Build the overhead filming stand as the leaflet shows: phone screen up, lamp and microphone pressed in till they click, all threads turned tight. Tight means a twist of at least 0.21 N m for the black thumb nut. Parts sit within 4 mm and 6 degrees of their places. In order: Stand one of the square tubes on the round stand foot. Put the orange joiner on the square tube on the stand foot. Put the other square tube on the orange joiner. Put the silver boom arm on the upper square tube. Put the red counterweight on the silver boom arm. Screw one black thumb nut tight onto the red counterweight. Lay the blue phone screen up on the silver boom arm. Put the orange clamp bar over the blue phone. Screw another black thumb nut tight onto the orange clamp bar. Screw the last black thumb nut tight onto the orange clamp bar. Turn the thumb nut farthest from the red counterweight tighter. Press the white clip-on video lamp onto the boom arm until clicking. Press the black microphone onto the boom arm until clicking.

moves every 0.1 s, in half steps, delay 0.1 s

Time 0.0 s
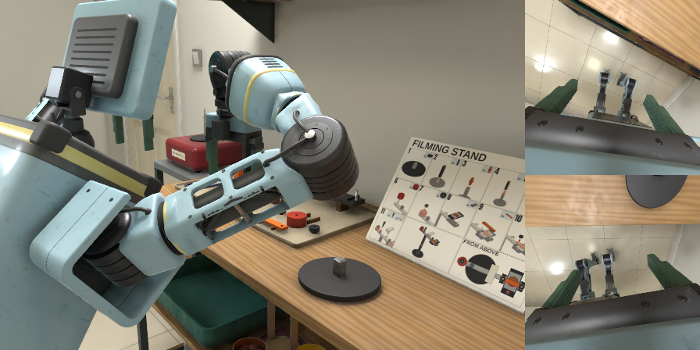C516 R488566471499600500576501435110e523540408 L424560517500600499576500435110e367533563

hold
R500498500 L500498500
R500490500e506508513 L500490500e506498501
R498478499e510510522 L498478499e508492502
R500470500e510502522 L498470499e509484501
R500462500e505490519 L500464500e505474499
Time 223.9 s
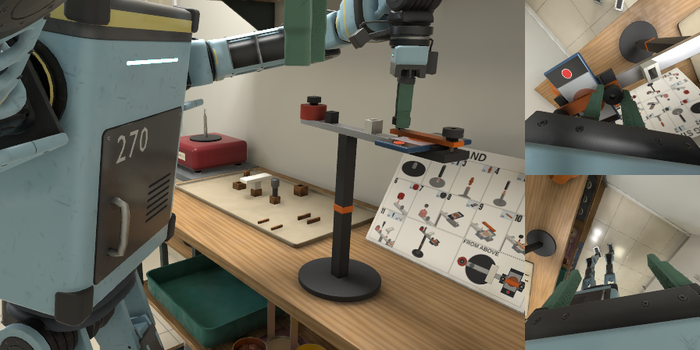C516 R512505358500600500477500403110e468485307 L561534442498600500529501596028e531497511

L500500500499604502500
L500500500500566500500
L500500500500524500500
hold
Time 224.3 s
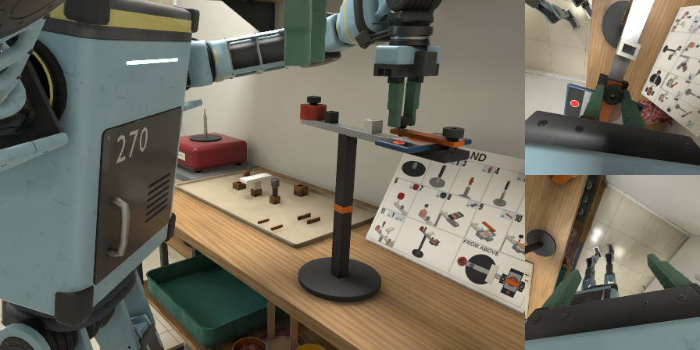C516 R512505358500600500477500403110e468485307 L561534442499600500584501555028e531499511

hold
L500500500500500500511
hold
hold
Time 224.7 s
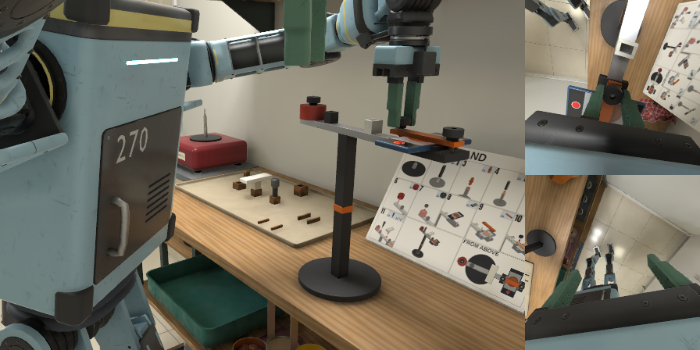C516 R512505358500600500477500403110e468485307 L561534442499600500584501553035e531499511

hold
L500500500500476500500e497490501
L500500500500432500500
L502498501502400501500
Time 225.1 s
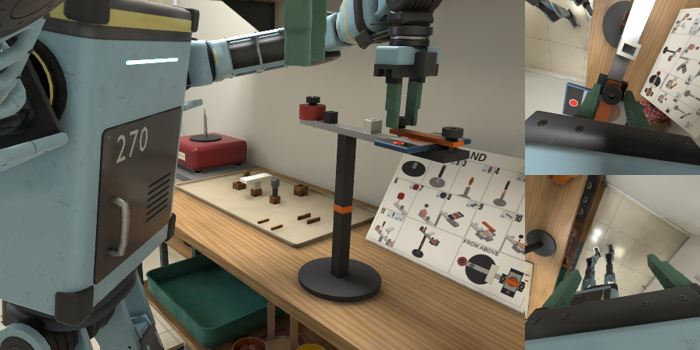C516 R512504358500600500477500403110e468485307 L561534442499600500576501564039e531498511

L500502500502390501500e500492500
L500500500503390499500
L499500502501390498500
L500498500501388498500e496488502
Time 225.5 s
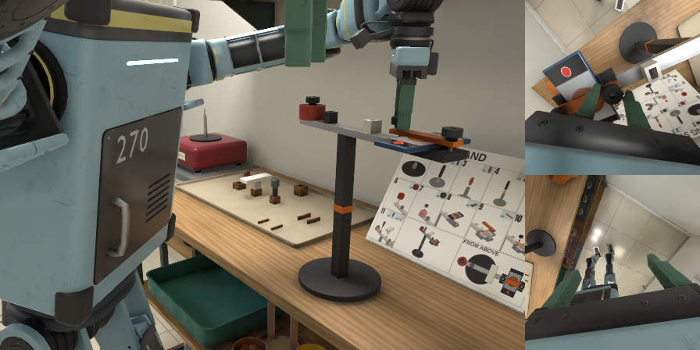C516 R512505358500600500477500403110e468486307 L561534442498600501506500600039e531497511

L500500500500388500500
L500500500502390501500
L500500500502390501500e497490501
L500500500501390498500
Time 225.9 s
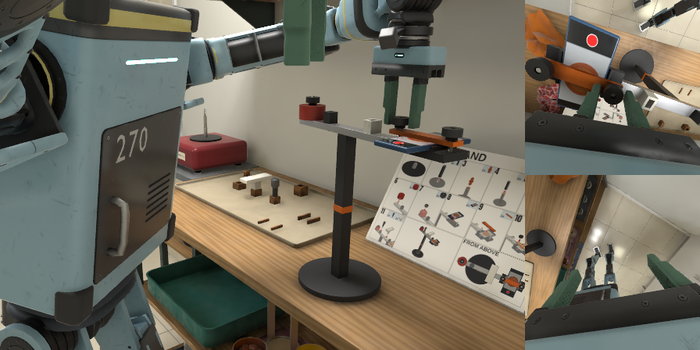C516 R512505358500600500477500403110e468485307 L561534442498600500431498572039e530495511

L500498500501388498500
L500500500502388501500e497488501
L500500500502390501500
L500500500500390500500
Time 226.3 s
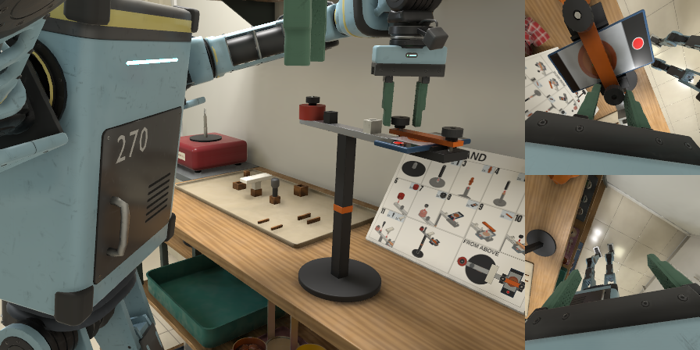C516 R512505358500600500477500403110e468485307 L561534442498600500400498498039e530492511

L500500500501390498500e495486501
L500500500502390501500
L498498499502390501500
L500502500500388500500e497488501
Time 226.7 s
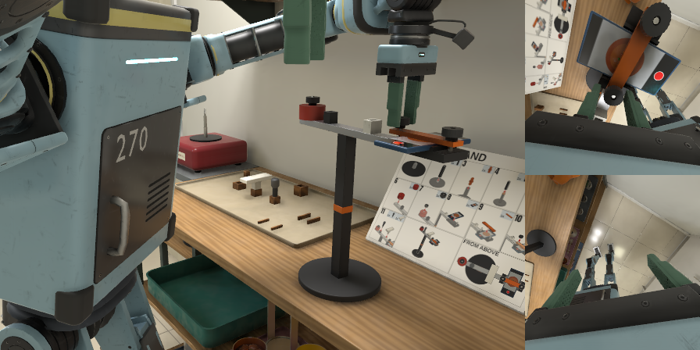C516 R512504359500600500477500403110e468485307 L561534442498600500433499426039e529490511

L501500498501388498500
L500500500503390499500e494480499
L500500500502390501500
L500498500500390500500
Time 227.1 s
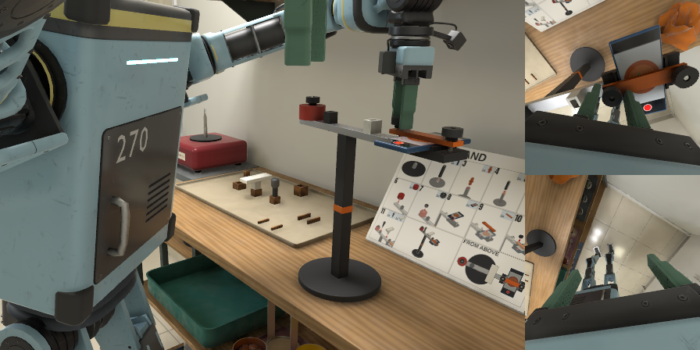C516 R512505358500600500477500403110e468485307 L561534442498600501509501400039e528487511

L500500500501390498500e495486501
L500500500501388498500
L498500499500388500500e494482499
L498500499502390501500
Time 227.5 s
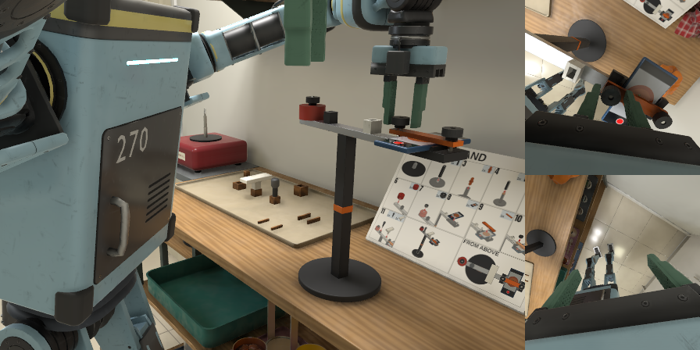C516 R512505358500600500477500403110e468485307 L561534442499600500580501440039e527484511

L500500500502390501500
L500500500500414500500e494484499
L500500500501458498500
hold
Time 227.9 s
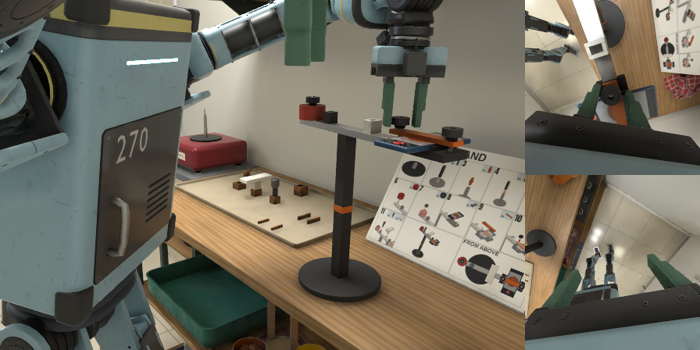C516 R512505358500600500477500403110e468485307 L561534442498600500600502504039e526480511

L500500500500500500500
L502500501500500500484
hold
hold
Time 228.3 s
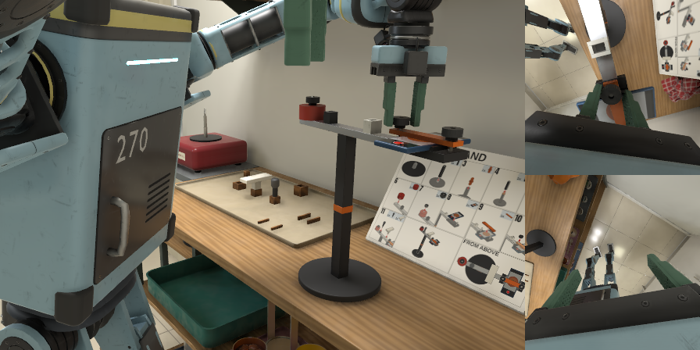C516 R512505358500600500477500403110e468485307 L561534442499600500600501505029e526480510

hold
L500500500500526500500
L500500500497570501500
L500500500497600501500
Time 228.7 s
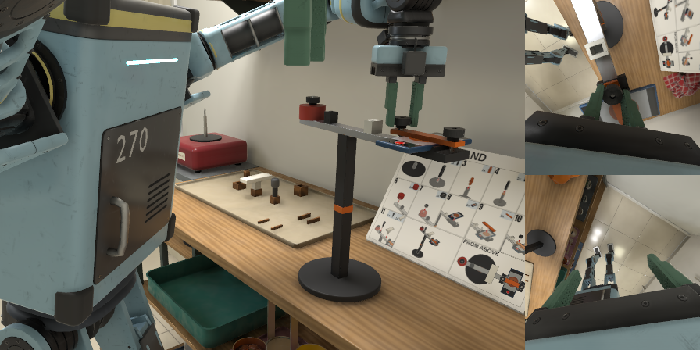C516 R512505358500600500477500403110e468485307 L561534442499600500600501491028e526480510

L500500500497608501500e506514501
L500500500499610502500
L500500500498612499500
L500500500498612499500e504514500
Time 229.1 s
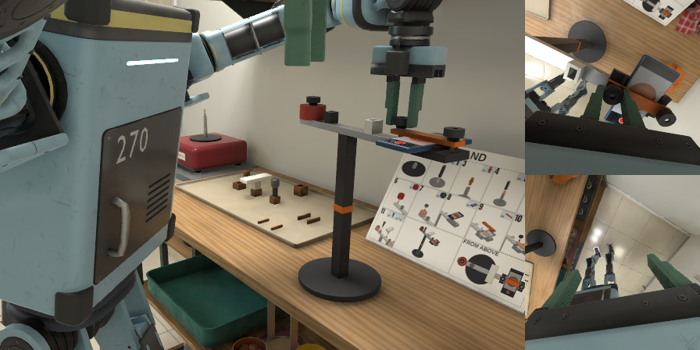C516 R512505358500600500477500403110e468486307 L561534442498600500562501422028e527484511

L500500500499610502500
L501500498499610502500
L500502500499610502500e505514499
L501500498497612501500
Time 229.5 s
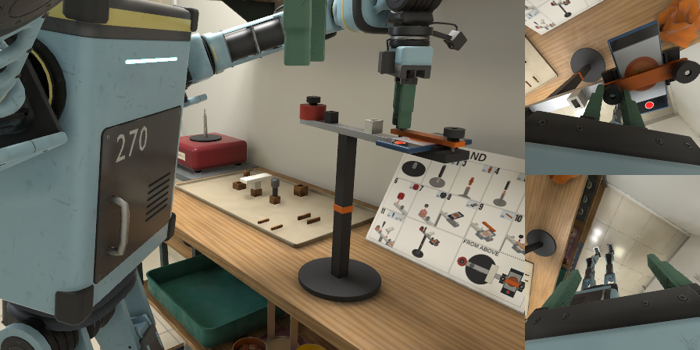C516 R512505359500600500477500403110e468485307 L561534442498600500485500401028e528487511

L500500500497612501500
L500500500497610501500e504512500
L500500500497610501500
L501500498499612502500
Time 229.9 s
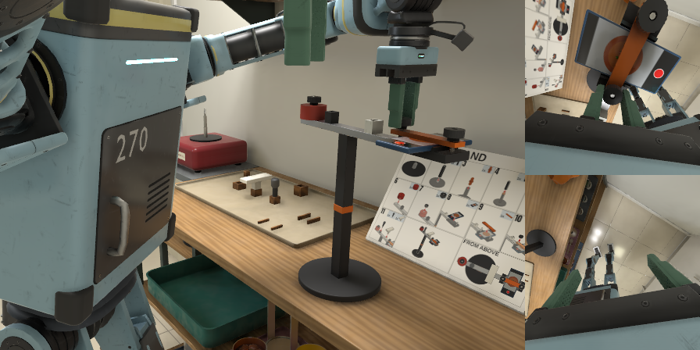C516 R512505359500600500477500403110e468485307 L561534442498600500417499444028e529490512

L500500500500612500500e503508499
L498500499498610499500
L500498500497610501500
L500500500499612502500e502510497
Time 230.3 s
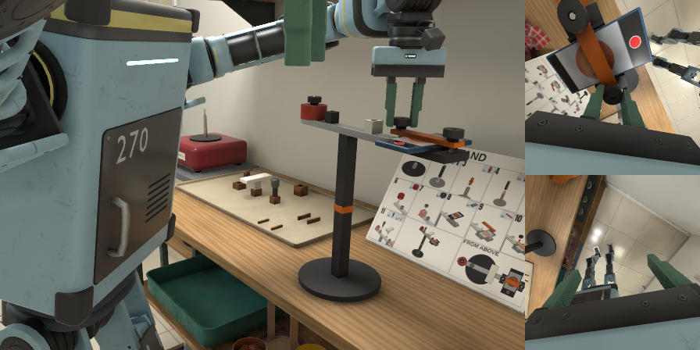C516 R512505358500600500477500403110e468486307 L561534442499600500403499522028e530493512

L500500500500612500500
L498500499500612500500
L500500500499610502500e504508498
L500500500499610502500
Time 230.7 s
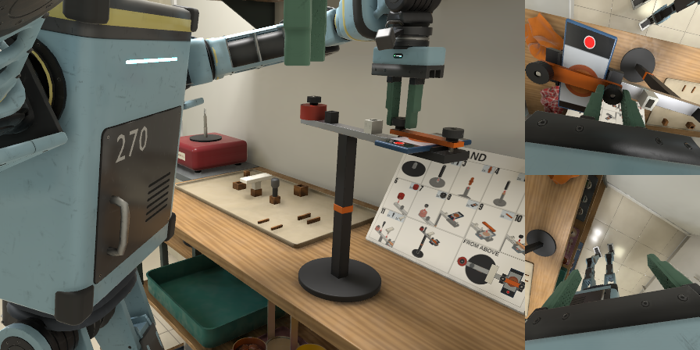C516 R512505358500600500477500403110e468485307 L561534442499600500451500587028e530495511

L500500500500610500500
L500500500500612500500e502506497
L500500500500612500500
L500500500500612500500
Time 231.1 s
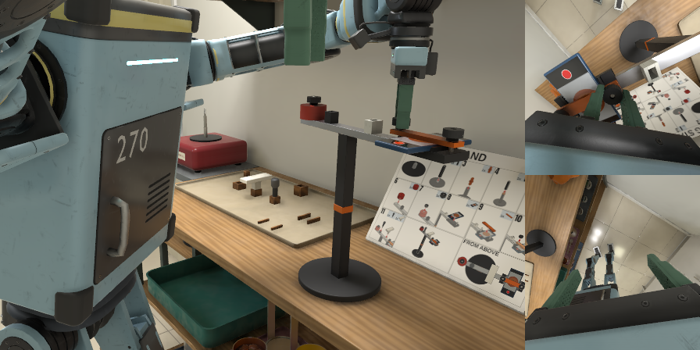C516 R512504358500600500477500403110e468485307 L561534442499600500531501595028e531497511

L500500500500610500500e501506498
L502500501500586500500
L501500503500542500500
L499500502500512500500
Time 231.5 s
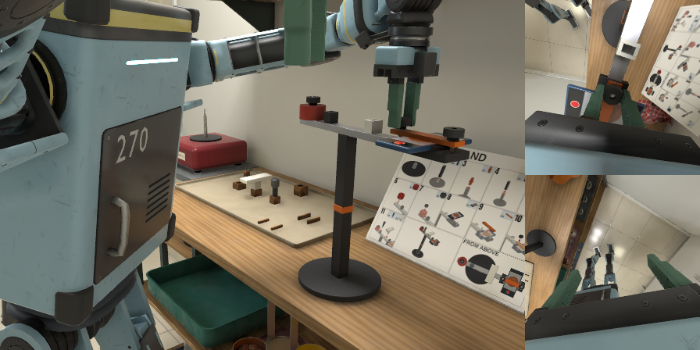C516 R512504358500600500477500403110e468485307 L561534442499600500584501554028e531498511

L500500500
hold
hold
L500500500502500501511
hold
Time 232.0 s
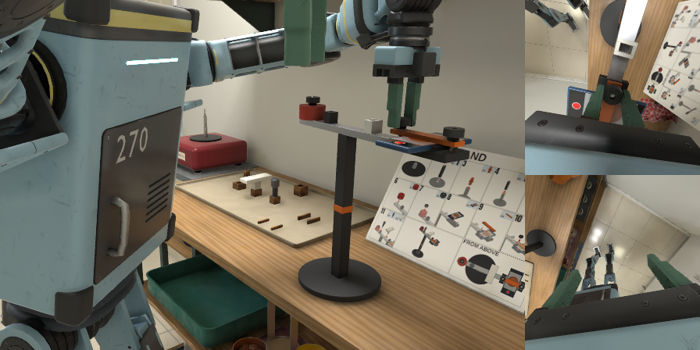C516 R512505358500600500477500403110e468485307 L561534442499600500585501553028e531499511

L500500500500500500500
hold
L500500500500492500500
L500500500500454500500
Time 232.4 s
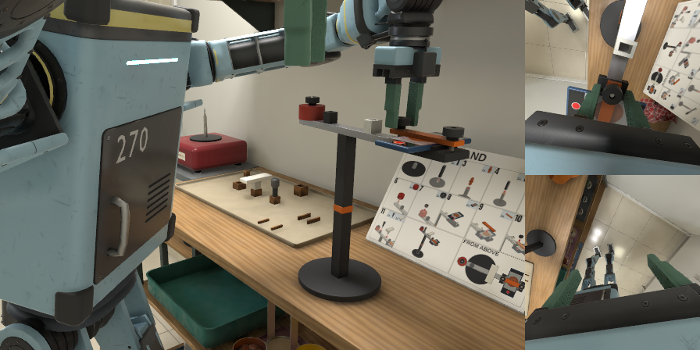C516 R512505358500600500477500403110e468485307 L561534442498600500585501553039e531499511

L500500500500412500500e497492501
L500500500500394500500
L500498500503390499500
L500502500502388501500e499490502
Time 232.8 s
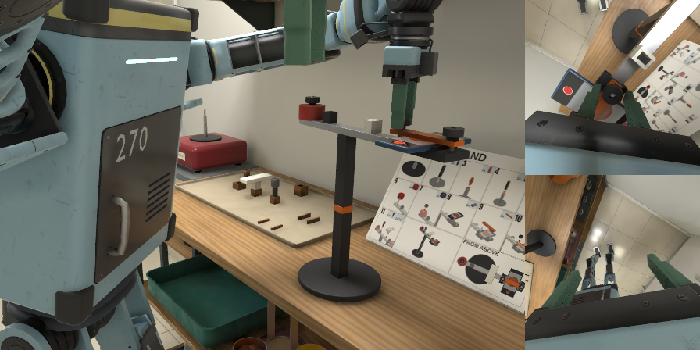C516 R512504358500600500477501403110e468485307 L561534442499600500546501589039e531497511

L500500500500388500500
L500500500501390498500
L500498500503390499500e497488501
L500500500502390501500
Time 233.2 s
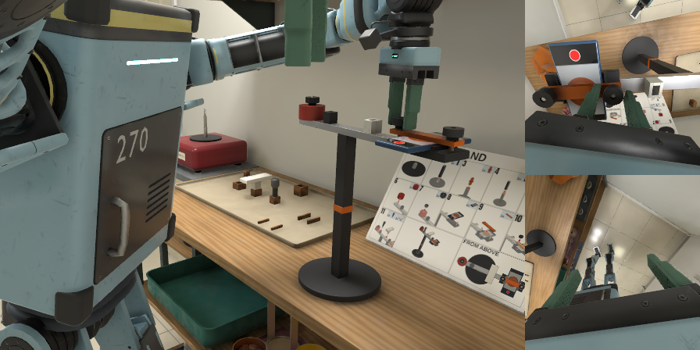C516 R512505358500600500477500403110e468485307 L561534442499600500466500594039e531496511

L500500500500388500500
L500500500501388498500e496488502
L500500500502390501500
L498498499502390501500
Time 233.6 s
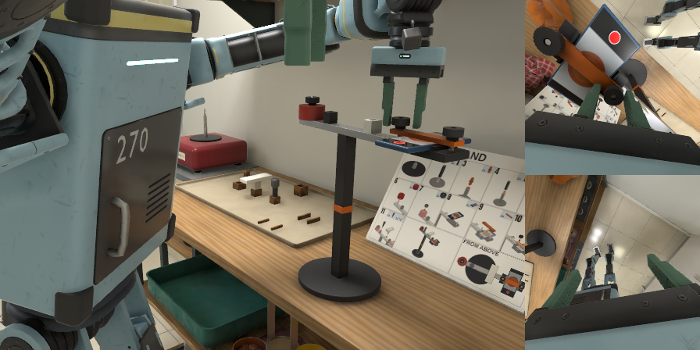C516 R512504358500600500477500403110e468485307 L561534442499600500408499539039e530494511

L500500500502388501500e496484500
L500500500501388498500
L500500500501390498500
L500502500500390500500
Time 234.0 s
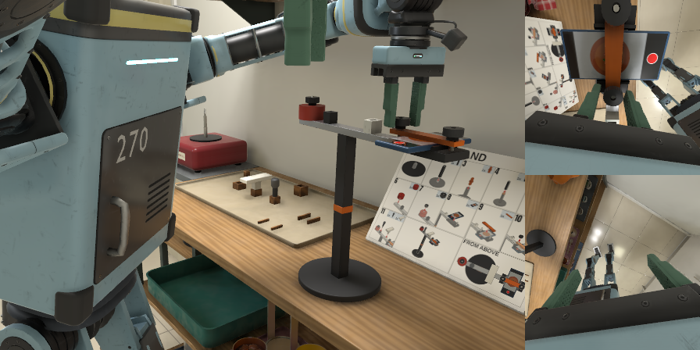C516 R512504358500600500477500403110e468485307 L561534442499600500409499458039e529491511

L500500500500390500500e496486500
L500498500502390501500
L500498500502388501500
L500502500500388500500e496486502
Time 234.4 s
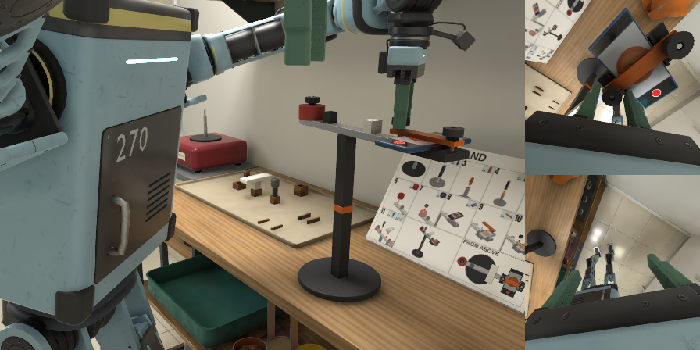C516 R512504358500600500477500403110e468485307 L561534442499600500468500405039e529488511

L500500500501390498500
L500498500503390499500
L498498499500390500500e494482499
L500500500500388500500
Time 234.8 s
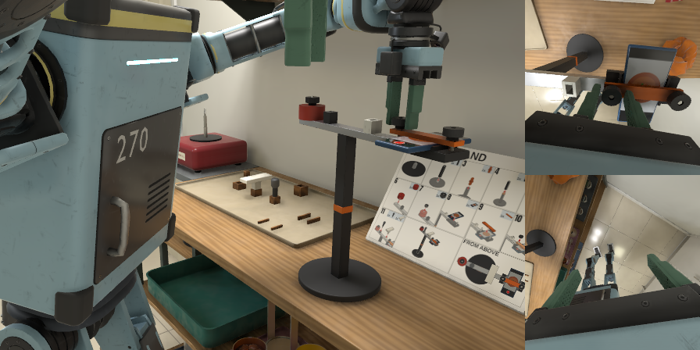C516 R512505358500600500477500403110e468485307 L561534442498600500548501412039e528486511

L500500500502388501500
L500502500502390501500e495484497
L500500500501398498500
L500498500501436498500
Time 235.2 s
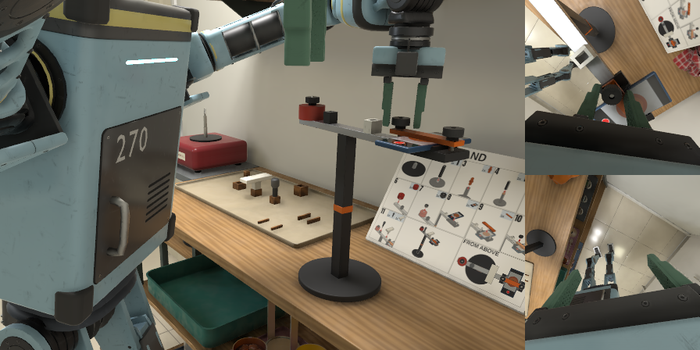C516 R512505358500600500477500403110e468485307 L561535442498600500597502476039e527482511

L500500500500476500500
L500500500
L500500500500500500484
hold
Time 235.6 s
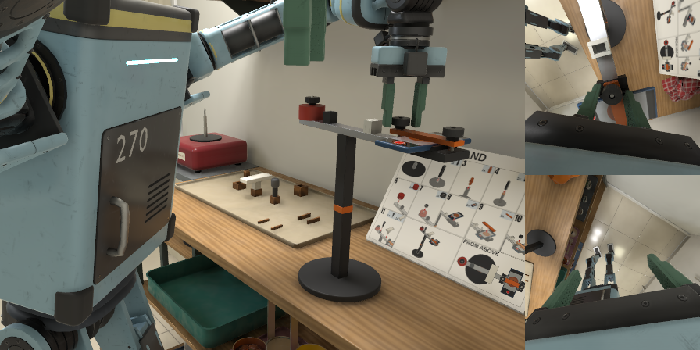C516 R512504358500600500477500403110e468485307 L561534442498600500600502505039e526481511

hold
hold
L500500500500508500500
L500500500500546500500
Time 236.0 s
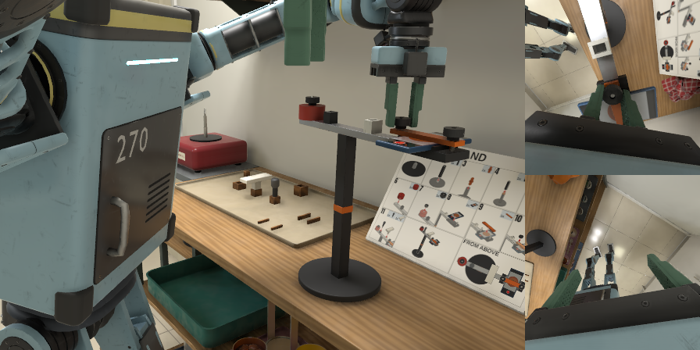C516 R512505358500600500477500403110e468485307 L561534442498600500600502505028e526481511

L500500500500588500500e504510500
L500500500497606501500
L500500500497610501500
L500500500497612501500e504514500
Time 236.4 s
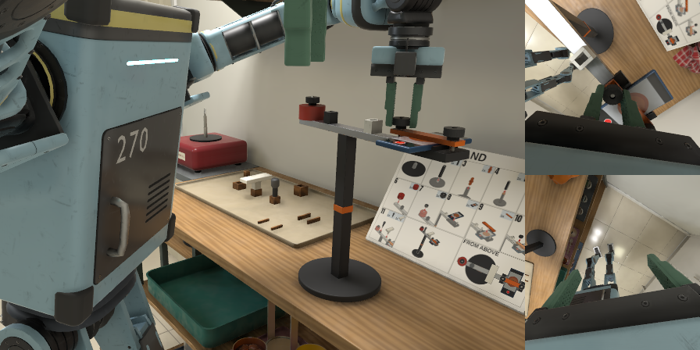C516 R512505358500600500477500403110e468486307 L561534442498600500589501454028e527483511

L501500498500612500500
L501500498498610499500
L500502500499610502500e504512500
L503500499497610501500
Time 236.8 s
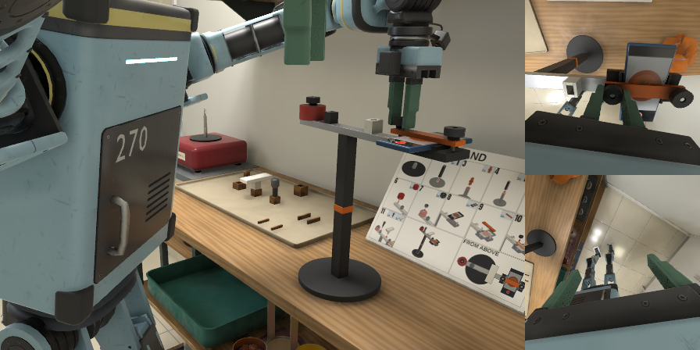C516 R512505358500600500477500403110e468485307 L561534442499600500526501403028e528487511

L500500500497612501500
L500500500497612501500
L500500500497610501500e503510499
L501500498497610501500
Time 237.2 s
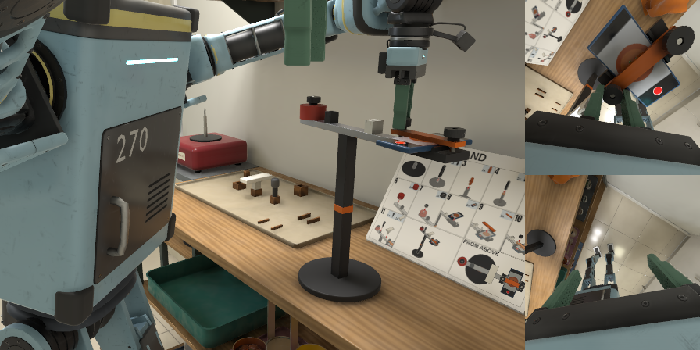C516 R512504359500600500477500403110e468485307 L561535442498600500438499422028e529490511

L499500497497612501500
L500500500500612500500
L500500500500610500500e503508499
L500498500499610502500
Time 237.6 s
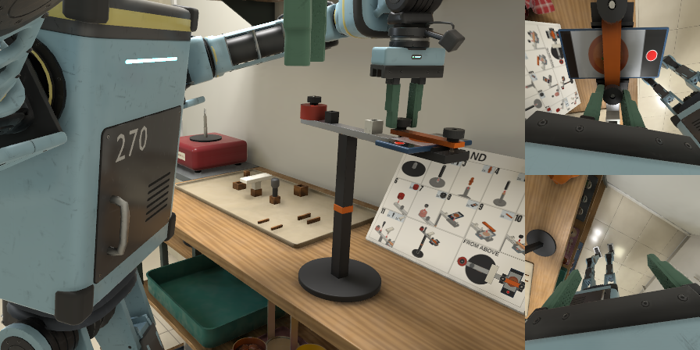C516 R512505358500600500477500403110e468485307 L561535442499600500402499482028e530493511

L500498500499612502500
L500500500499612502500e503508499
L500500500499610502500
L498500499499610502500
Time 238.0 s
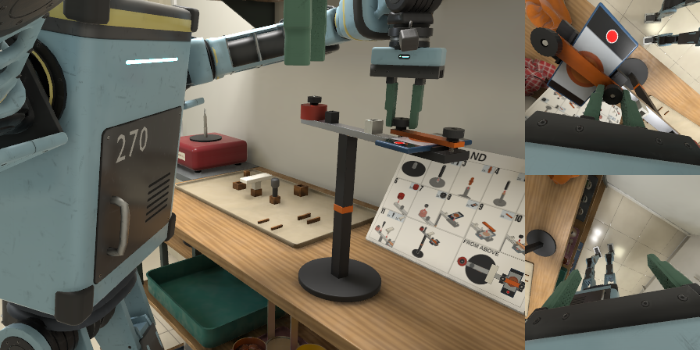C516 R512504358500600500477500403110e468485307 L561535442499600500420499560028e530495511

L498498499499612502500e501506498
L500500500500612500500
L500500500500610500500
L500500500500610500500e501506498
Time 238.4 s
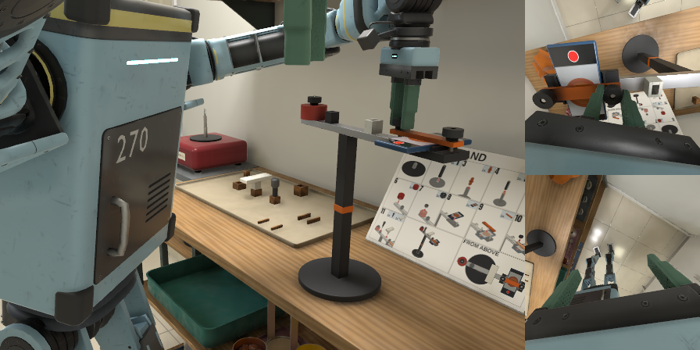C516 R512504358500600500477500403110e468485307 L561535442499600500490500599028e531496511

L500500500499612502500
L500500500499612502500
L500500500500604500500
L500500500500566500500
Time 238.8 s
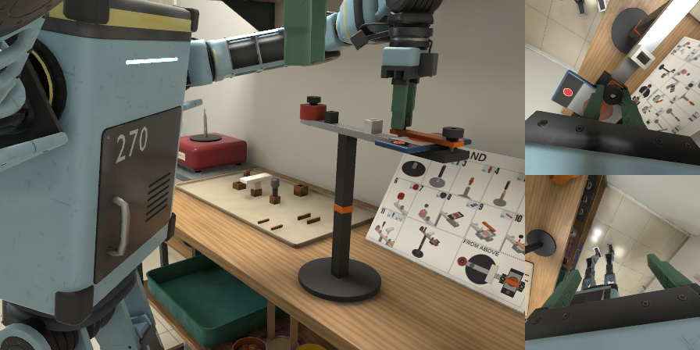C516 R512505358500600500477500403110e468485307 L561535441498600500566501575028e531498511

Le499496502
hold
hold
L501500503500500500511
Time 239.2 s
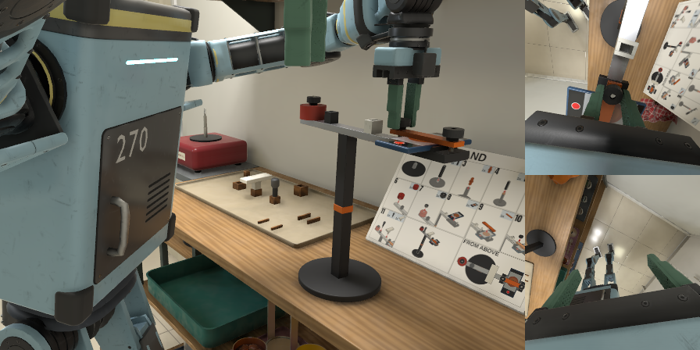C516 R512505358500600500477500403110e468485307 L561535441499600500585501553028e531499511

hold
L500500500
hold
L500500500500492500500
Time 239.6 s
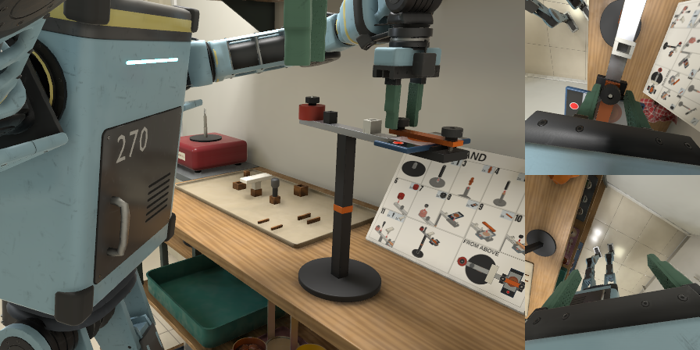C516 R512505358500600500477500403110e468485307 L561535442499600500585501553039e531499511

L500500500500456500500
L500500500500416500500
L500500500502396501500e497490501
L500500500502394501500
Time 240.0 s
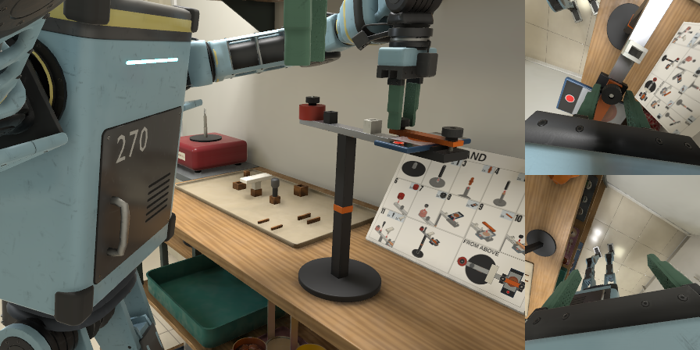C516 R512505358500600500477500403110e468485307 L561535442499600500564501577039e531499511

L500498500501394498500
L500500500503392499500e499490502
L500500500502392501500
L500500500500392500500
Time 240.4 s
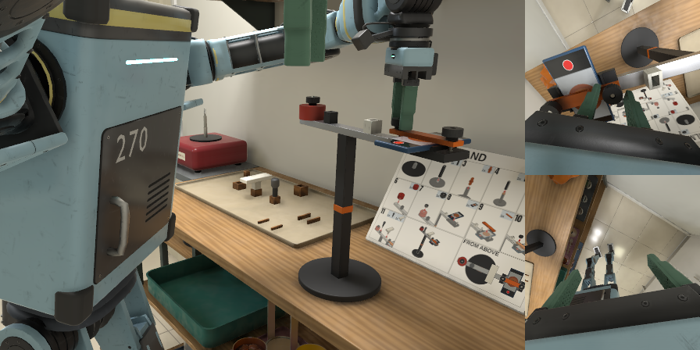C516 R512505358500600500477500403110e468485307 L561535442498600500490500599039e531496511

L500498500501394498500e496488502
L500500500503394499500
L498500499502392501500
L500502500500392500500e496490502
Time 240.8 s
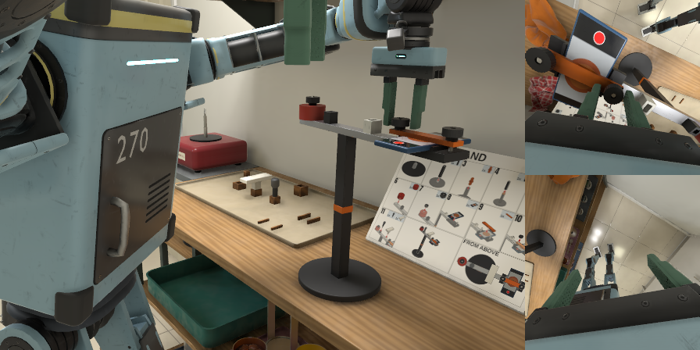C516 R512504359500600500477500403110e468485307 L561534442499600500422499563039e530494511

L502500501501392498500
L500498500501394498500
L498500499502394501500e498488499
L500498500500392500500
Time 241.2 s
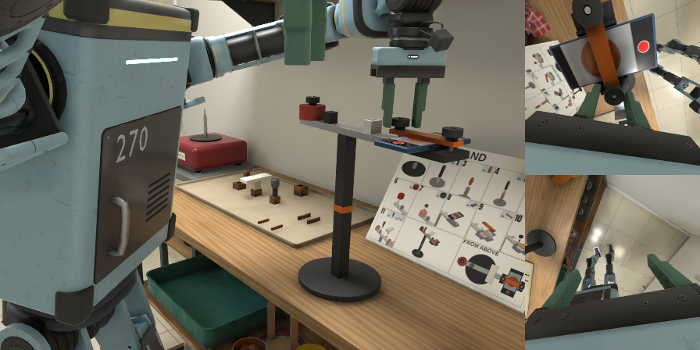C516 R512505358500600500477500403110e468485307 L561535442499600500401499488039e530493511

L500500500500392500500
L500500500500394500500e496486500
L500500500502394501500
L500498500502392501500
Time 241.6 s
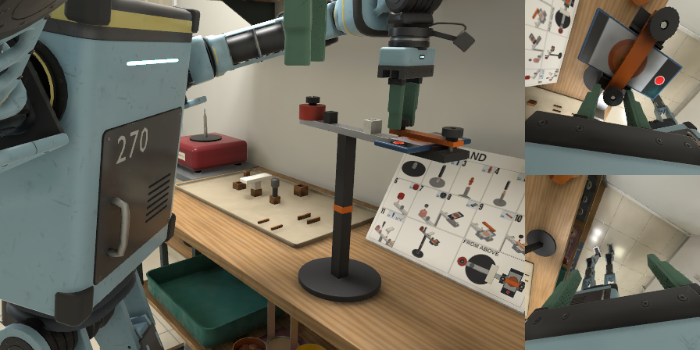C516 R512504358500600500477500403110e468485307 L561535442498600500440499420039e529490512

L500502500502392501500e496486500
L500500500501392498500
L500498500501392498500
L500500500502394501500e496486500
